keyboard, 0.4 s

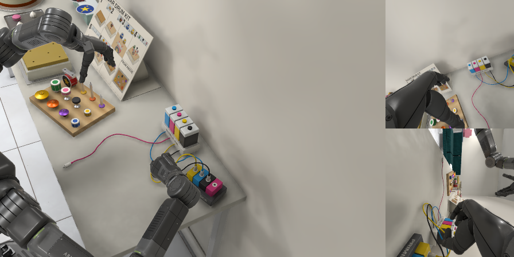R 10 1047 840, 30 63 71, -88 -11 46, 12, tips 17 28 107, 17 66 108, 6 43 74, -10 40 66, -21 39 59. L -229 798 1007, 0 100 0, -64 0 -77, 96, tips 15 12 123, 21 -106 124, 4 -106 125, -13 -107 122, -28 -104 102. Base. Camera 1160, 6 71 70, 100 -8 0

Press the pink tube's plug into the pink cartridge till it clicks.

R> a76 r8 w25 k14 e2 j9 x1
